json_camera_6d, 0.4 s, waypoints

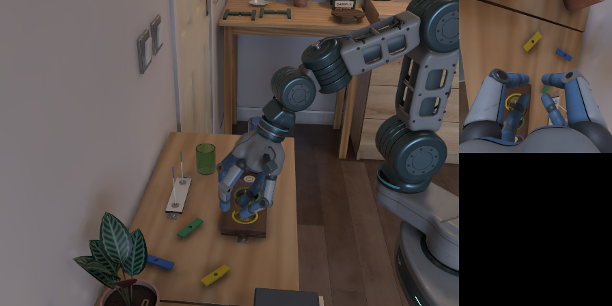R 12 100 986, -41 84 35, -68 -54 50, 39, tips 0 -29 158, 29 0 157, 0 29 157, -29 0 157. Base. Camera 714, 0 -86 -52
{"arm": {"position": [0.012, 0.100, 0.986], "rotation": [-0.606, 0.038, -0.794, -0.684, -0.535, 0.496], "gripper": 0.039, "thumb": [0.000, -0.029, 0.158], "index": [0.029, 0.000, 0.157], "middle": [0.000, 0.029, 0.157], "ring": [-0.029, 0.000, 0.157]}, "base": [0.000, 0.000, 0.000]}

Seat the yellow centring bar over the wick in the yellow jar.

{"arm": {"position": [-0.009, 0.156, 0.948], "rotation": [-0.902, -0.261, -0.343, -0.246, -0.343, 0.907], "gripper": 0.039, "thumb": [0.000, -0.029, 0.157], "index": [0.029, 0.000, 0.157], "middle": [0.000, 0.029, 0.157], "ring": [-0.029, 0.000, 0.157]}, "base": [0.000, 0.000, 0.000]}
